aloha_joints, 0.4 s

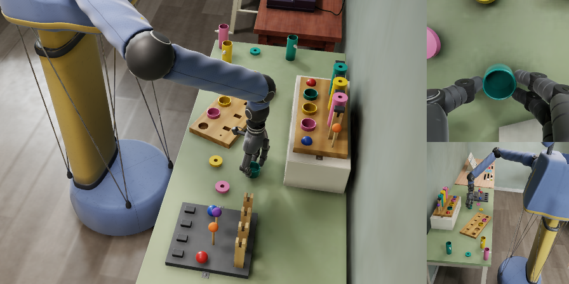R joints 86 43 -122 93 -55 -6 65, 741 -332 40, 1 0 -100, 26 97 0, 44, tips 0 -33 176, 15 33 178, -15 33 178. Torso joints 874. Base. Camera 946 -1529 1353, -20 68 -70, 96 29 1
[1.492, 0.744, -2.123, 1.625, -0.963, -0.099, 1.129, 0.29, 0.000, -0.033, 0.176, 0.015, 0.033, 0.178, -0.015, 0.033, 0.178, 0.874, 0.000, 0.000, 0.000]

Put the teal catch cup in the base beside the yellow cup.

[1.531, 0.749, -2.122, 1.675, -0.992, -0.095, 1.159, 0.19, 0.000, -0.020, 0.172, 0.015, 0.023, 0.175, -0.015, 0.022, 0.175, 0.873, 0.000, 0.000, 0.000]
